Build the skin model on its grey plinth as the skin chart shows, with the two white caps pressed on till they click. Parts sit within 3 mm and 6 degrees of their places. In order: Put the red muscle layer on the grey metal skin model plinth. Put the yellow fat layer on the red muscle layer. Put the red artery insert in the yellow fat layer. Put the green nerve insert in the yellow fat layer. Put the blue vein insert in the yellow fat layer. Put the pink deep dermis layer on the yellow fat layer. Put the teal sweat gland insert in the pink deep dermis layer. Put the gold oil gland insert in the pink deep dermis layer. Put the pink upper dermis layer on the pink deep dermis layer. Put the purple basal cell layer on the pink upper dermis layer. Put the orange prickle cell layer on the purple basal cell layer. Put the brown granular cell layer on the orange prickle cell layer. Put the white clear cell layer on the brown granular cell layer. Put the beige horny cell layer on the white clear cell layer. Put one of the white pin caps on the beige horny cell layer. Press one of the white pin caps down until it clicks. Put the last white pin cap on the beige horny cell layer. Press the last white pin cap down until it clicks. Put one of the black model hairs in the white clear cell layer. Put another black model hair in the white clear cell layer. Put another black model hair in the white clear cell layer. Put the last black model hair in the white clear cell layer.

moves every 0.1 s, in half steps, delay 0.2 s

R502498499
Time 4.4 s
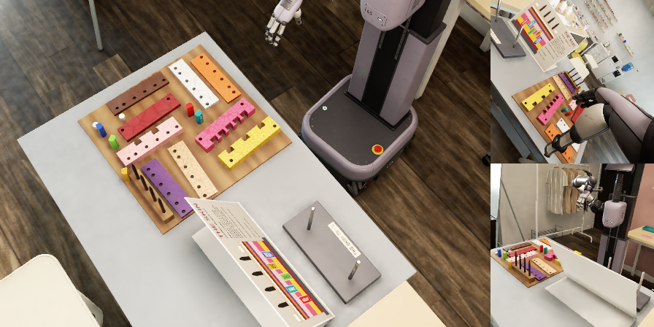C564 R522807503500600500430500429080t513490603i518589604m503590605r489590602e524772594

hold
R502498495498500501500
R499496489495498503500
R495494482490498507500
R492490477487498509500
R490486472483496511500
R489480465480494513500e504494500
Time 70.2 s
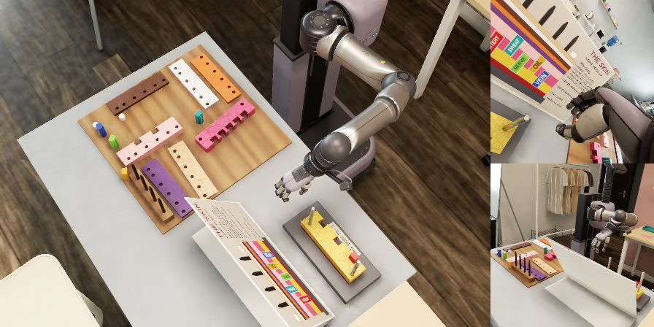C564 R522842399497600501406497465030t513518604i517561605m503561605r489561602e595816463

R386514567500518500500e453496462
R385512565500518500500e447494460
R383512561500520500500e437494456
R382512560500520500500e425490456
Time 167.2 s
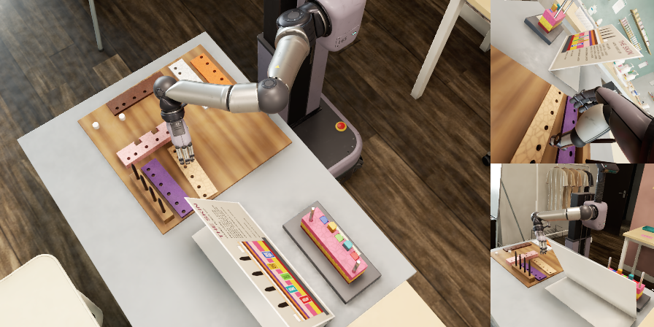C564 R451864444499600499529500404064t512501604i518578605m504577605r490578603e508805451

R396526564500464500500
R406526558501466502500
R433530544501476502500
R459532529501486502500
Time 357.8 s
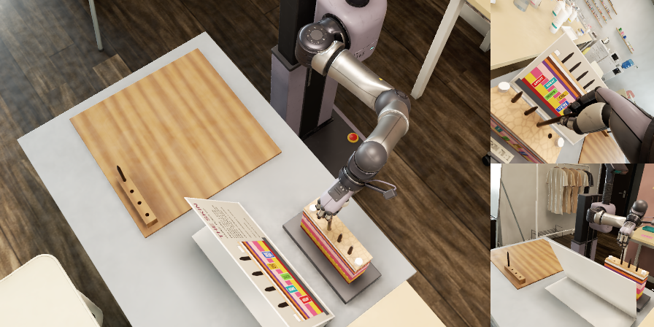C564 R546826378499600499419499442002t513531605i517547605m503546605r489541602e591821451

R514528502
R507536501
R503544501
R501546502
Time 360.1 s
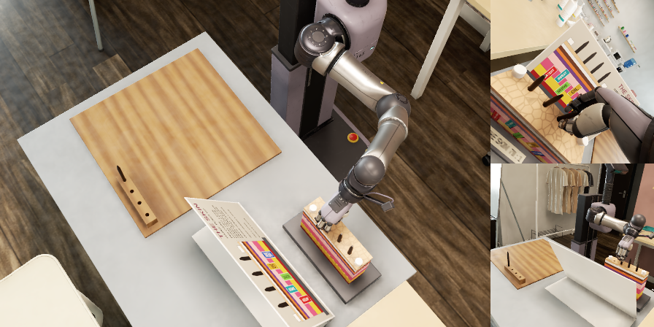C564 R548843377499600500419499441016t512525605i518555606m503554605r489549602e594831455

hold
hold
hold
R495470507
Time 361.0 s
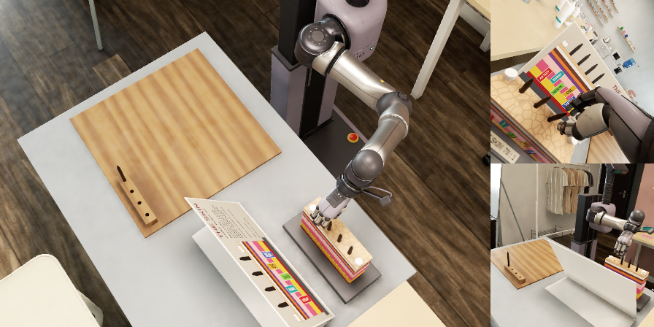C564 R545837380499600499419499441023t512522605i518557606m503557606r489558602e594827454

R391510577500500500500e486506487
R390512574e476498476
R386512571e471496470
R386510567500502500500e460492462
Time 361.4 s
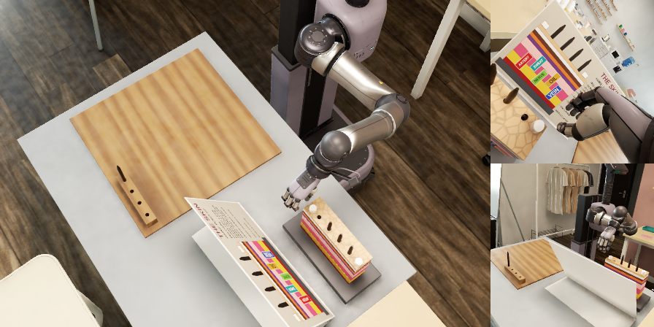C564 R527838392500600499419499441023t512521605i518558605m503557605r489558602e592829453

R385510565e445488455
R383510561e439484453
R379512559e428484450
R379512554e419480450
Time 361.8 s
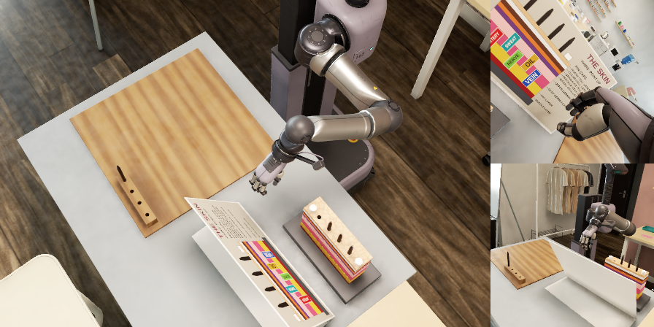C564 R506840404500600499419500442024t512521605i518558605m503557605r489558602e586827447

R378512551e404480451
R377510546e395478456
R377510544e392480462
R375512541e385482470
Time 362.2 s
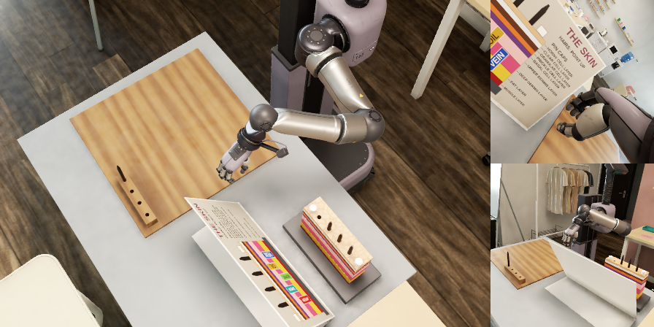C564 R485842414501600499419500442024t512521605i518558605m503557605r489558602e571824438

R373510537501502502500e381482479
R373512533e381482488
R373510528e379484498
R373510526e373490508
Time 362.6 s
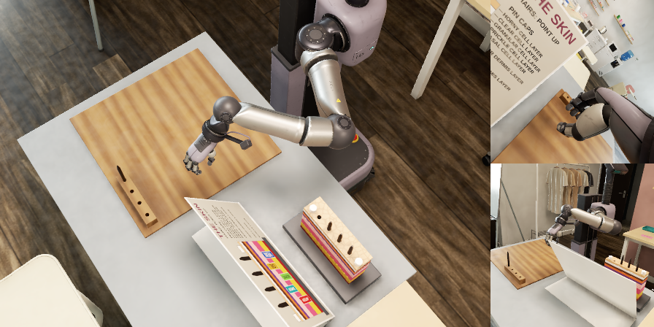C564 R462845421501600500418500442024t512521605i518558605m503557605r489558602e551820432

R372510522
R370512519
R370512514498502501500
R371510511
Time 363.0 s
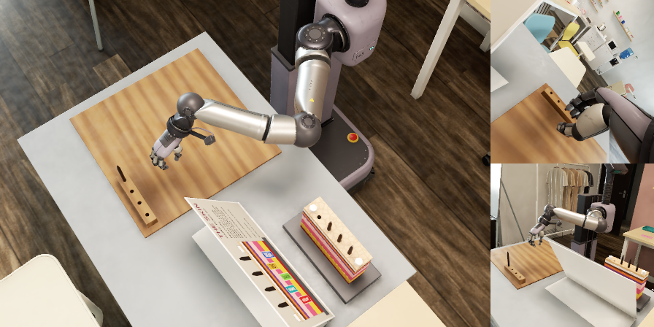C564 R439847426501600500418501443024t512521605i518558605m503557605r489558602e529818433

R373508508
R381510506
R407518504
R440526502
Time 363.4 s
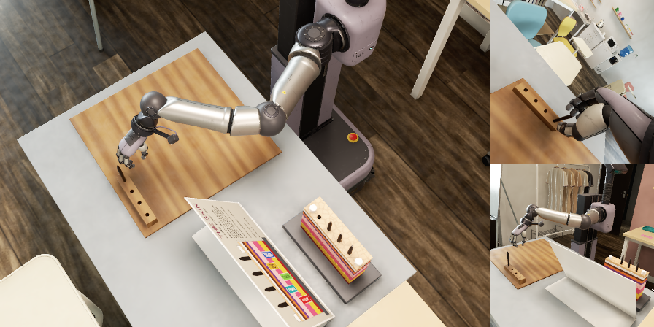C564 R416849428501600500418501443024t512521605i518558605m503557605r489558602e507816442

R472520499
R492508497
hold
hold
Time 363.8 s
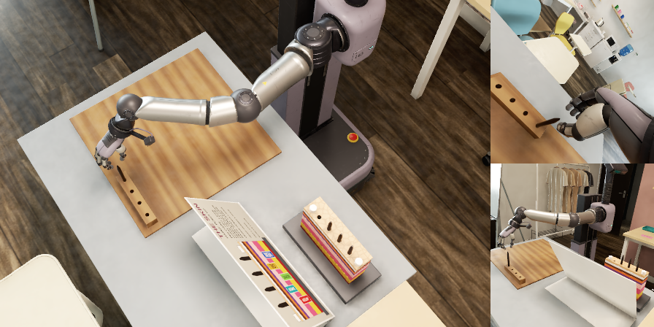C564 R402853429501600500418501443024t512521605i518558605m503557605r489558602e494817451

hold
hold
hold
R505498497
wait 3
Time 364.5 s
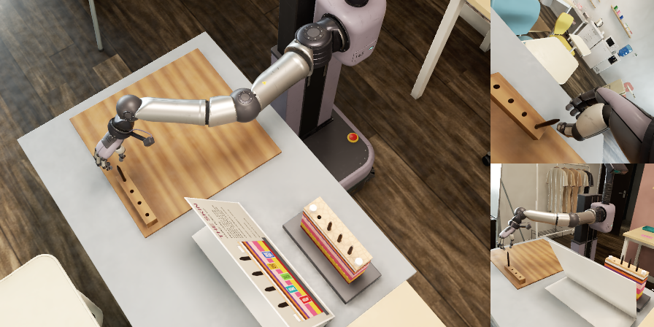C564 R402854428500600500418500443024t512521605i518558605m503557605r489558602e494818451

hold
R502516504
R502532504
R502542504
R503542501503500501500
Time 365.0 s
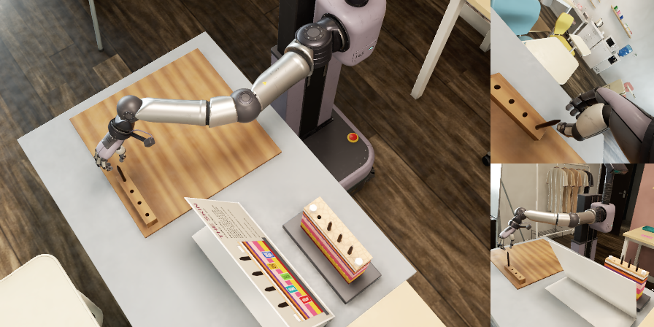C564 R402854428500600500418500443024t512521605i518558605m503557605r489558602e494818451

R503538501
R503534501
R503522501
hold
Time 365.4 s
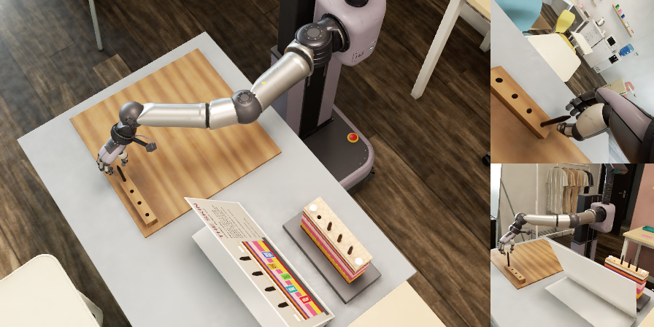C564 R402862429500600501418500443024t512521605i518558605m503557605r489558602e494818451

hold
Rt500505500i500497500m500496500r500496500
Rt500506500i500496500m500495500r500495500
Rt500506500i500496500m500495500r500495500
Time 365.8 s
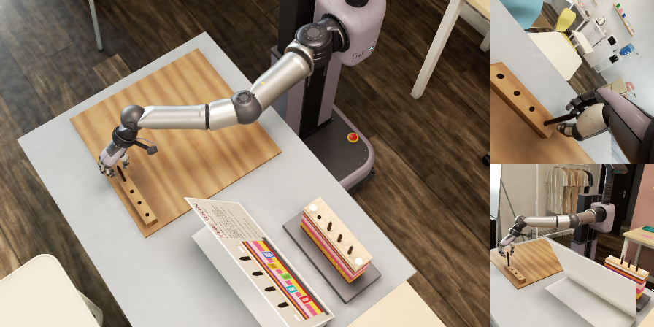C564 R402865429500600501418500443024t512521605i518558605m503557605r489558602e494819451

Rt500505500i500496500m500495500r500495500
Rt500505500i500496500m500495500r500495500
Rt500505500i500496500m500495500r500495500
Rt500505500i500495500m500495500r500495500
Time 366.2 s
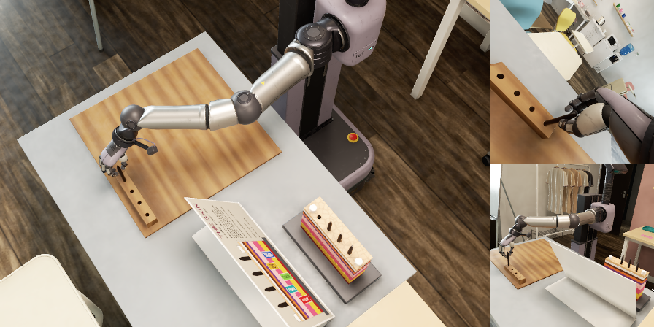C564 R402865429500600501418500443012t513527605i518553605m503552605r489552602e494819451

Rt500505500i500495500m500495500r500495500
Rt500502500i500499500r500495500
Rt501506498i500498499m500499499
Rt501511496i500496498m500499498
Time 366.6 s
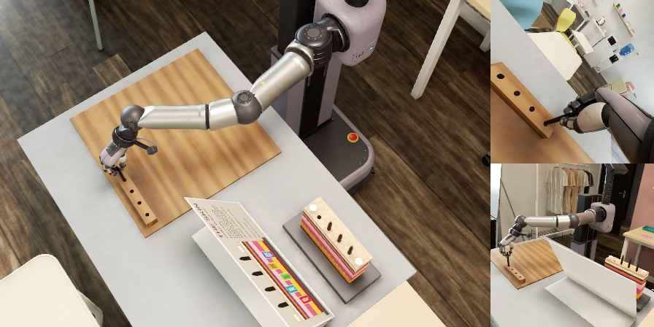C564 R402865429500600501418500443004t513531605i518549606m503546606r489546602e494819451

hold
Ri499493498m501496499r500498500
Rm501496499
hold
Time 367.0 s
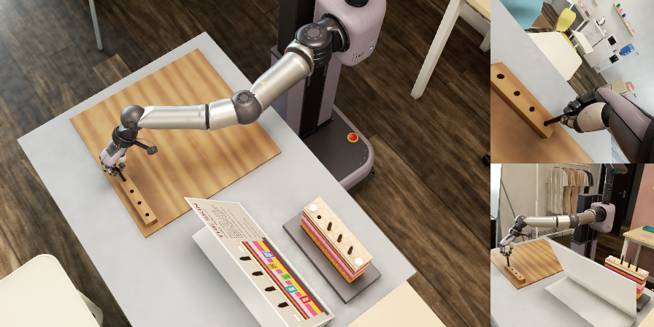C564 R402865429500600501418501443001t513534604i518550606m503546605r489543602e494819451

hold
R503466501
R507436501e502500499
R530414498
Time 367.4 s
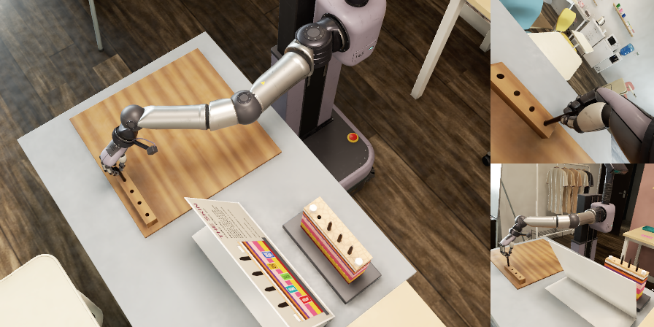C564 R402865429500600501418500443001t513534605i518550606m503545605r489541602e494819451

R562414493
R595428487
R618446483
R628458482
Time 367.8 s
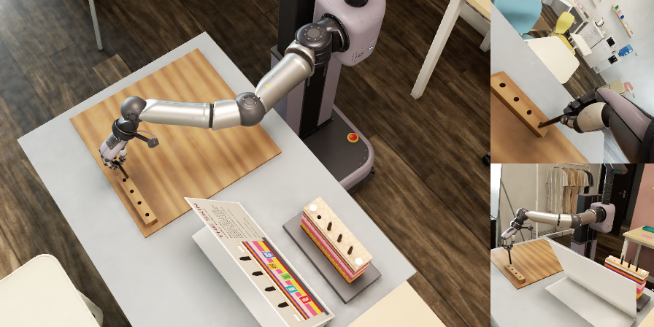C564 R406853428500600501418500443001t513534605i518549606m503545605r489541602e498818447

R632462480499500498500e616500450
R632464480e613506461
R631464479
R630464477502498499500
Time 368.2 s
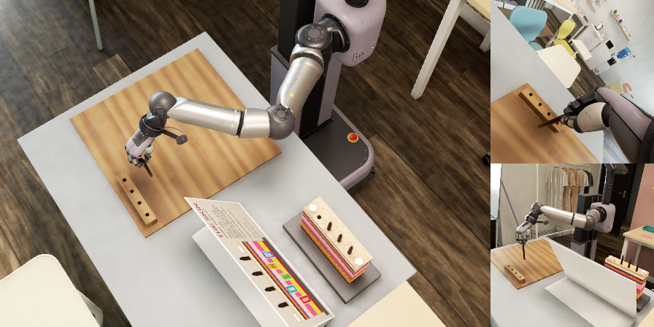C564 R424845425499600500418500443001t513534605i518549606m503545605r489541602e518816436

R631464474
R629464471e609506497
R628464469e608512504
R627464467e600514511
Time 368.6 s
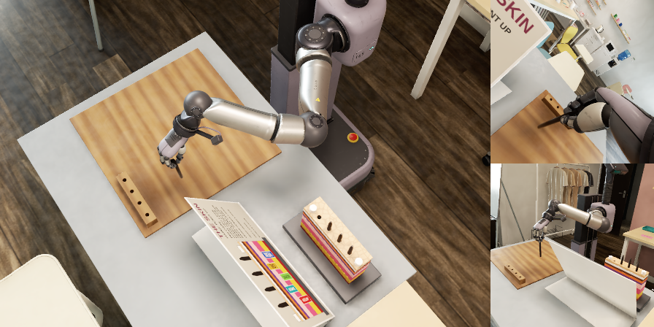C564 R450838420499600500418499443001t513534605i518549606m503545605r489541602e538817432

R627462467e597510517
R626462465499498498500e593514521
R625462464e585514525
R624462460e580512528
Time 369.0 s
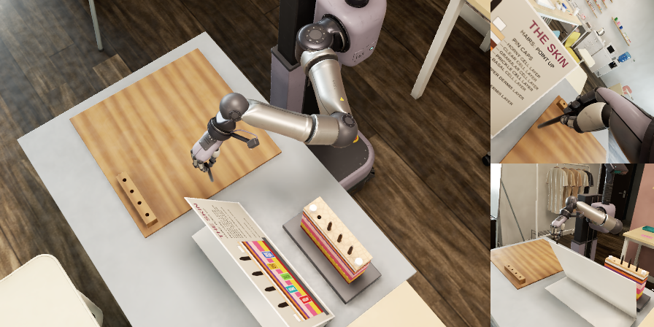C564 R470832415499600500418499443001t513534605i518549606m503545605r489541602e557819433

R623464458e575508531
R622462456
R621462455
R620462453
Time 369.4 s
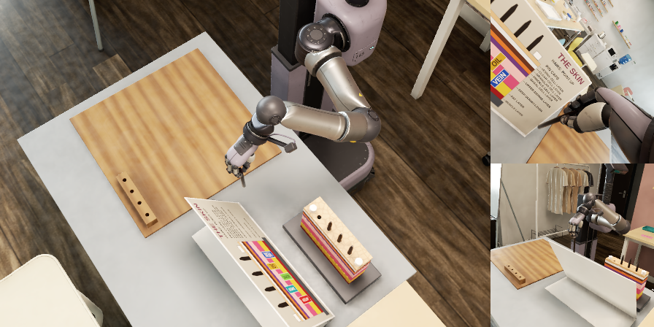C564 R492826408500600499419499442001t513534605i518549606m503545605r489541602e572821438

R621462450
R621462450
R618464449
R614474449500498500500
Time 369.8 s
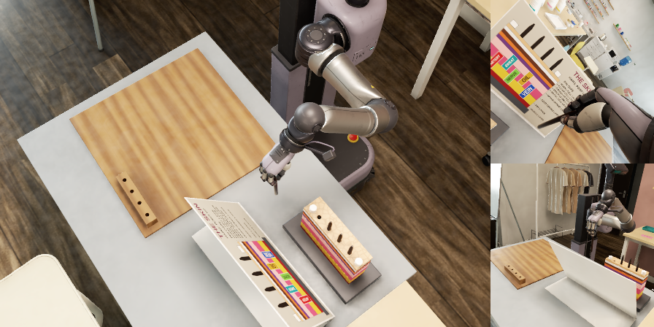C564 R515819398500600500419500442001t513534605i518549606m503545605r489541602e583820445

R604492452
R575518467e526498525
R544536484
R516532496
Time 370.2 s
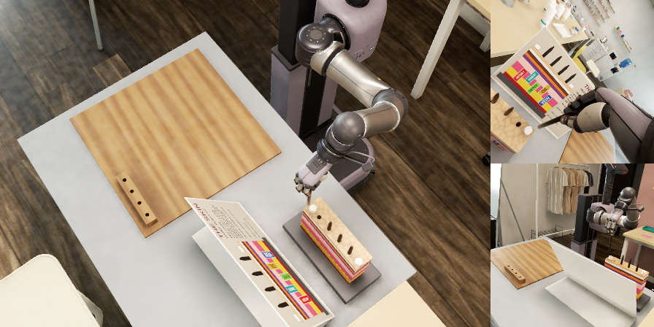C564 R536814388500600500419500442001t513534605i518549606m503545605r489541602e589817449

Rt499508497i500492497m500498499
hold
hold
hold
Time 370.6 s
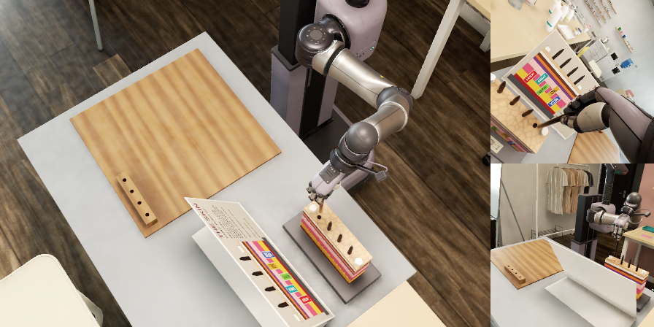C564 R541819386500600500419500441001t513534605i518549606m503545605r489541602e592819452

hold
hold
R500498504t502508498i499494498
hold
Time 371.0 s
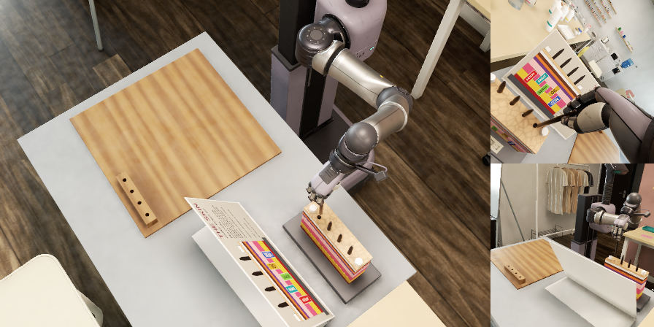C564 R541820386500600500419500441001t512533604i519548605m503545606r489541602e592819452

hold
hold
R505508502
R510516502
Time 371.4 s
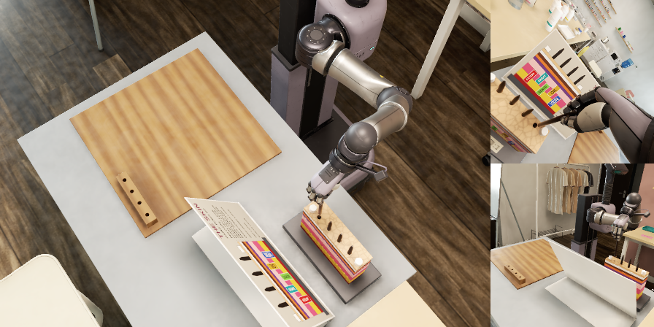C564 R541820386500600500419500441001t512533605i518549605m503545605r489541602e592819452

R512522501
R509520500
R505516502
R504512503
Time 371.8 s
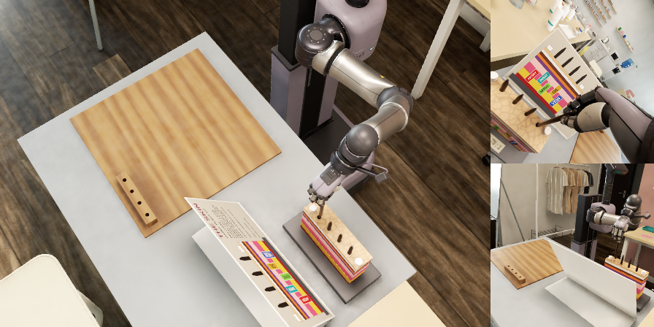C564 R542822386500600500419500441001t512533605i518549605m503545605r489541602e593821453

R502512504
R501510502
hold
R501506502
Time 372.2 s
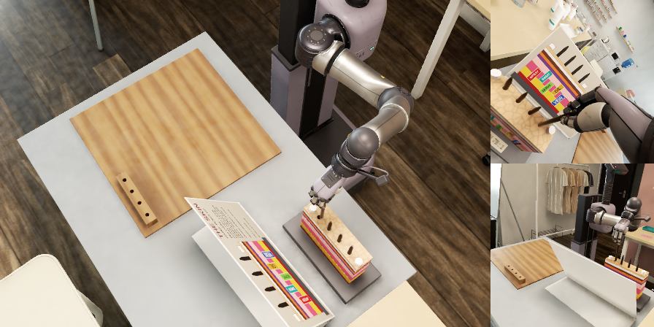C564 R543825386500600500419500441001t512533605i518549605m503545605r489541602e594822454

hold
hold
R499494503
R498484505e498494496
R497474506e495492496
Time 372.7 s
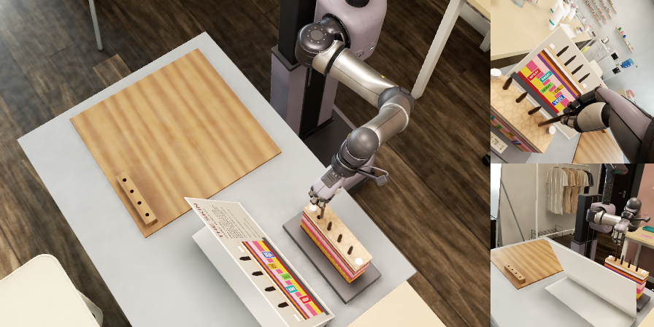C564 R543825386500600499419499441001t512533605i518549605m503545605r489541602e594822454

R497468508
R497476508
hold
hold
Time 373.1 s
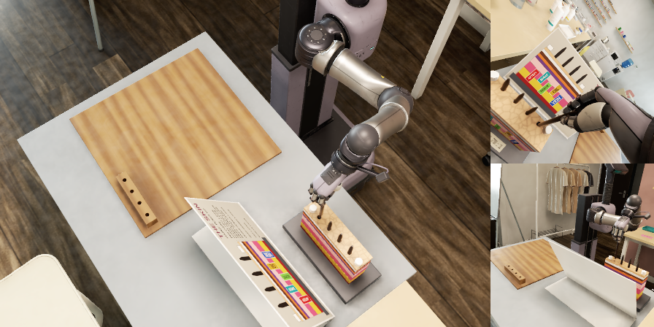C564 R542821386500600500419500441001t512533605i518549605m503545605r489541602e593821453

Rt502509497i499493498
hold
hold
R503508496
